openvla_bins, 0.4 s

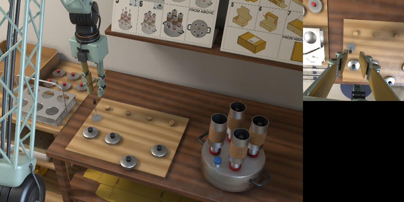R -228 -48 1563, 2 77 64, 91 25 -34, 36. Camera 1145, 0 -76 -64

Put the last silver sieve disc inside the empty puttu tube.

122 134 136 128 128 128 53
